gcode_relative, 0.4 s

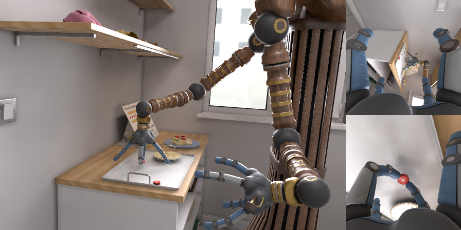R 640 63 32, 0 0 -100, 21 -98 0, 28, tips 0 -24 163, 137 0 165, 0 24 162, -135 0 166. L 239 561 142, 92 -31 -25, 39 62 67, 195, tips 0 110 179, 110 0 179, 0 -110 179, -110 0 179. Base. Camera 213 1417 512, 20 -97 -16, -98 -21 5

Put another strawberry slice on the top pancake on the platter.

T1 G91 G1 X-0.1 Y0.3 Z30.1 A0.0 B0.0 C0.0 S25.9
